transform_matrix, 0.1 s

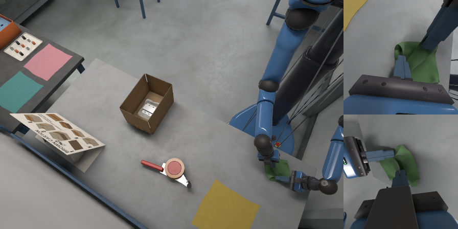R 498 17 52, 2 54 -84, 19 -83 -53, 2. L 543 78 21, 8 -67 -73, -98 -18 5, 0. Base. Camera 962 -274 1239, -35 -25 -90, -50 86 -5
right matrix: 0.981 0.193 0.016 0.498 0.154 -0.828 0.539 0.017 0.117 -0.526 -0.842 0.052; gripper: 0.002
left matrix: 0.167 -0.982 0.083 0.543 -0.718 -0.179 -0.673 0.078 0.676 0.052 -0.735 0.021; gripper: 0.000
base: 0.000 0.000 0.000

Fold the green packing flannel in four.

right matrix: 0.981 0.191 0.014 0.498 0.153 -0.828 0.539 0.018 0.115 -0.526 -0.842 0.053; gripper: 0.000
left matrix: 0.168 -0.982 0.084 0.543 -0.722 -0.181 -0.668 0.079 0.671 0.052 -0.739 0.018
